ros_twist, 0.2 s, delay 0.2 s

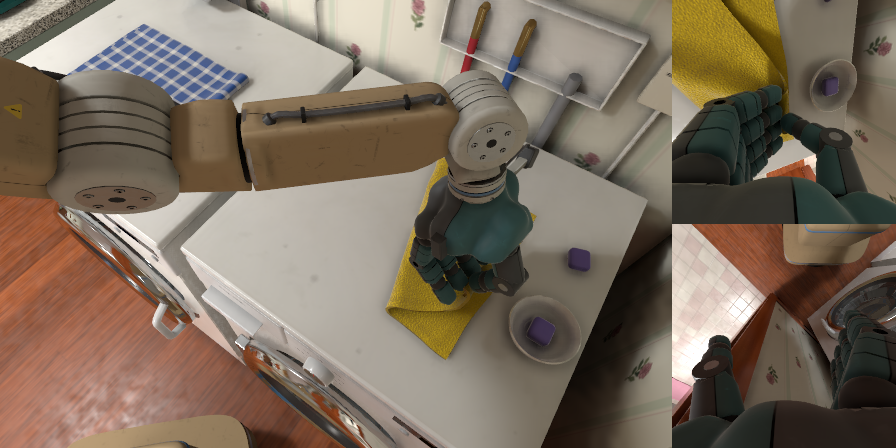R 418 -242 907, 0 0 -100, 0 100 0, 156, tips 0 -96 181, 43 93 184, 14 93 184, -14 93 184, -43 93 184. L 693 244 926, 18 -21 -96, 55 -79 28, 0, tips 0 9 176, 43 -14 183, 14 -14 183, -14 -14 183, -43 -13 183. Camera 464 22 1492, 8 51 -86, 99 -16 0

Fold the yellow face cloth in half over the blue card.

right_twist: {linear: {x: -0.001, y: 0.001, z: 0.003}, angular: {x: 0.00, y: 0.00, z: 0.00}}
right_gripper: {position: 0.156}
right_thumb: {thumb_x: 0.000, thumb_y: 0.000, thumb_z: 0.000}
right_index: {index_x: 0.000, index_y: 0.000, index_z: 0.000}
right_middle: {middle_x: 0.000, middle_y: 0.000, middle_z: 0.000}
right_ring: {ring_x: 0.000, ring_y: 0.000, ring_z: 0.000}
right_little: {little_x: 0.000, little_y: 0.000, little_z: 0.000}
left_twist: {linear: {x: -0.010, y: -0.008, z: -0.002}, angular: {x: -0.02, y: 0.03, z: -0.03}}
left_gripper: {position: 0.000}
left_thumb: {thumb_x: 0.000, thumb_y: 0.000, thumb_z: 0.000}
left_index: {index_x: 0.000, index_y: 0.000, index_z: 0.000}
left_middle: {middle_x: 0.000, middle_y: 0.000, middle_z: 0.000}
left_ring: {ring_x: 0.000, ring_y: 0.000, ring_z: 0.000}
left_little: {little_x: 0.000, little_y: 0.000, little_z: 0.000}
